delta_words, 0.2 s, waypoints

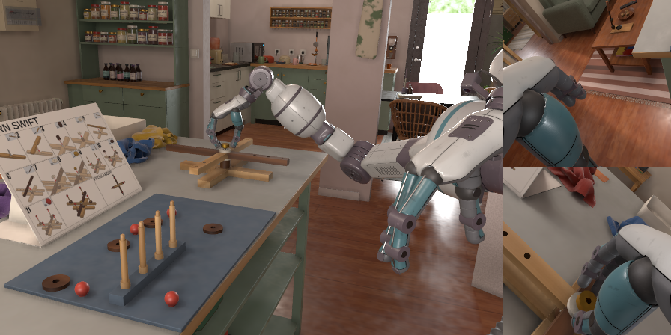R -81 365 1534, 0 100 1, -100 0 9, 34, tips 22 31 153, 34 85 154, 8 86 155. L 236 242 514, 0 100 0, 90 0 44, 119, tips 21 14 152, 30 -130 154, 6 -130 154. Base. Camera 1331, 1 28 96, 100 -3 0

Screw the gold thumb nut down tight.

R away 1 tipnear 1 ccw 28 open 1t500499500i500501500m500501500 L right 0 B500500500
